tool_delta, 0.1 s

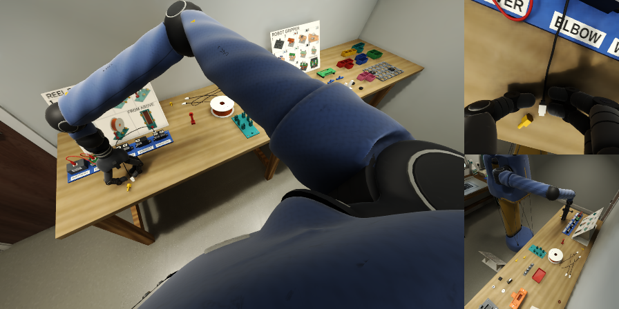R -465 708 371, 5 100 -5, 70 0 72, 19, tips 0 -22 158, 15 20 159, -15 21 160. Base. Camera 1560, 0 82 57, 100 0 0

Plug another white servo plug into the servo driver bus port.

R500502500500500500492t500505500i500497501m500495500 B500500500
